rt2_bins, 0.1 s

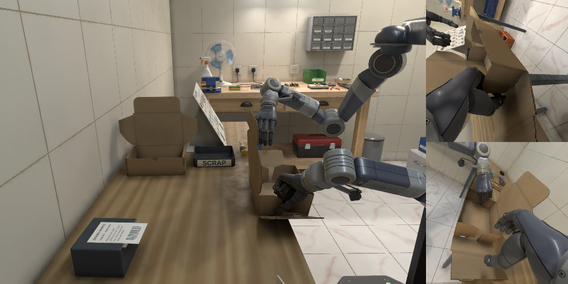R 491 -162 935, 4 27 -96, 28 92 27, 62, tips 15 8 125, 21 85 125, 4 86 125, -12 87 122, -26 85 110. L 509 118 826, 56 -1 -83, 1 100 0, 0, tips 16 -42 123, 16 -53 125, 6 -45 63, -10 -43 56, -22 -42 51. Base. Camera 700 874 1289, 0 -95 -32, -100 1 -1

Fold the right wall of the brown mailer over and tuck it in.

0 128 111 128 135 125 142 89 128 128 128 128 128 128 128 128 128 128 128 128 128 128 128 128 128 128 128 128 128 254 128 128 128 128 128 128 128 128 128 128 128 128 128 128 128 128 128 128
